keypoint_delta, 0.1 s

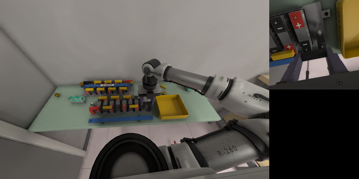R 74 448 293, 0 99 -15, 100 1 7, 53. Base. Head -6 48. Camera 543, 0 75 66, 100 0 0

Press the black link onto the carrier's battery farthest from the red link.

R501504499511501502491500500 B500500500
